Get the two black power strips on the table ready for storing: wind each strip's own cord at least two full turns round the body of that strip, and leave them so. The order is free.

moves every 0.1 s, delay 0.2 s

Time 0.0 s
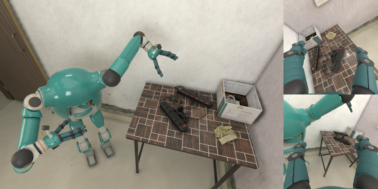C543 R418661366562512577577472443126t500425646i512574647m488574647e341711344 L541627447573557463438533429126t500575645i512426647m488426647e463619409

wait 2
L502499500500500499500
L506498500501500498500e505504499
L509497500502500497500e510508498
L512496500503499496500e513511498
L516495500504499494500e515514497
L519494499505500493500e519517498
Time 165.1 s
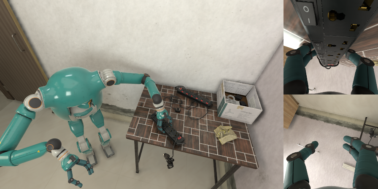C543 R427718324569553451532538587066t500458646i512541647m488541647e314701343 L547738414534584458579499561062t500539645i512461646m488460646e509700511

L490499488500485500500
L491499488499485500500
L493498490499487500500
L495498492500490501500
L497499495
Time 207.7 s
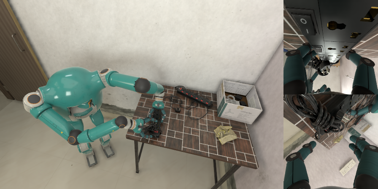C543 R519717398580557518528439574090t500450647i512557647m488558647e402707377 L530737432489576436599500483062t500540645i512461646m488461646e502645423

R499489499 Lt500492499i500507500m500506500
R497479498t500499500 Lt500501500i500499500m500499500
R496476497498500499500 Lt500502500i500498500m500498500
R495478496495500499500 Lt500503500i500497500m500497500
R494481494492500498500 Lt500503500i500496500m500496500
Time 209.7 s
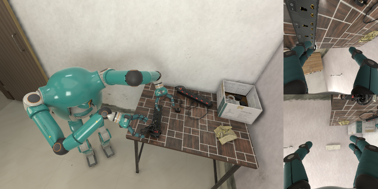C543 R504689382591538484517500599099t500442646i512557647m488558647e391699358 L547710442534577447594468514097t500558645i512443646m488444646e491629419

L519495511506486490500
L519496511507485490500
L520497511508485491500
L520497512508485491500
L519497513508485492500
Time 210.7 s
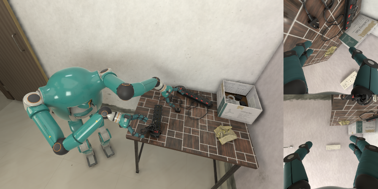C543 R504689382591538484517500598099t500442646i512557647m488558647e391699358 L570705457576565498559432544097t500558645i512443646m488444646e479641405

L516500513503482502500
L514500513502483503500
L510500511500486504500
L508500509499489504500
L508500506499491503500e526440582
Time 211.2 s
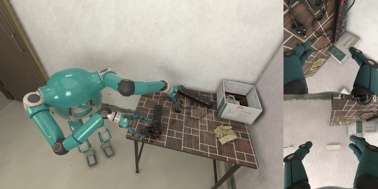C543 R504689382591538484517500598099t500442646i512557647m488558647e391699358 L578705464572565525544429555097t500558645i512443646m488444646e482634410

L509499505498492503500
L510501509496489507500e524484568
L512503512494487509500e522500550
L514505516490487509500e519509533
L515506518488489507500e517512525
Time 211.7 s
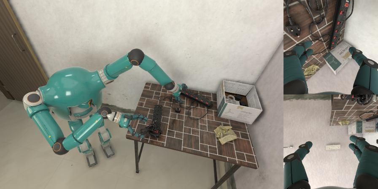C543 R504689382591538484517500598099t500442646i512557647m488558647e391699358 L584704469559572538536435567097t500558645i512443646m488444646e496610448

L517507521486492505500e516513525
L519508525484493503500e515514525
L521508527483495500500e513514525
L521509527483498497500e512515526
L520510526483501495500e510515525
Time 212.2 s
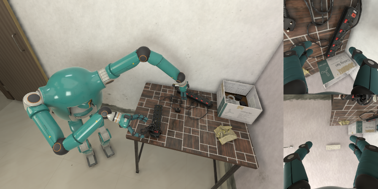C543 R504689382591538484517500598099t500442646i512557647m488558647e391699358 L592708479542586528528458586097t500558645i512443646m488444646e505616464

L518512523485504494500e509516525
L515514520487506493500e508516525
L511516518489507492500e507516524
L508513516491507492500e505514521
L506510515493506493500e504513518
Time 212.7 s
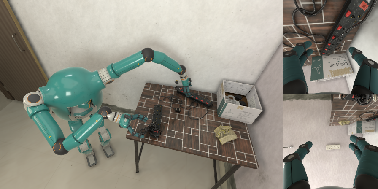C543 R504689382591538484517500598099t500442646i512557647m488558647e391699358 L603714492548588501529483594097t500558645i512443646m488444646e512625477

L504507512494506494500e502511514
L503504510496505495500e502509510
L502501505
L500500502
hold
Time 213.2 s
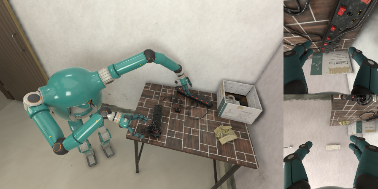C543 R504689382591538484517500598099t500442646i512557647m488558647e391699358 L606719499557580484538491592097t500558645i512443646m488444646e514632486

hold
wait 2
L501500499
L501500498
L500501499
hold
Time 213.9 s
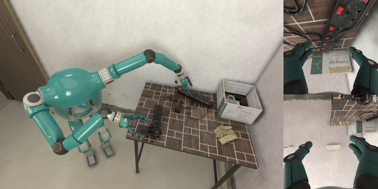C543 R504689382591538484517500598099t500442646i512557647m488558647e391699358 L607719499558580483538491592097t500558645i512443646m488444646e514632486

hold
hold
Le501501495
L500499501e503502488
Le504504483
Le505506481
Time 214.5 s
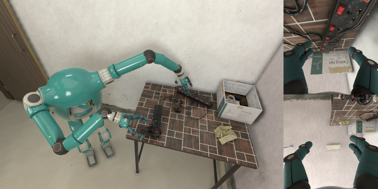C543 R504689382591538484517500598099t500442646i512557647m488558647e391699358 L606719499558580483538492592097t500558645i512443646m488444646e514633485

L500500500500500499500e505507481
Le505509479
Le506512479
L501499500e506514480
Le505516480
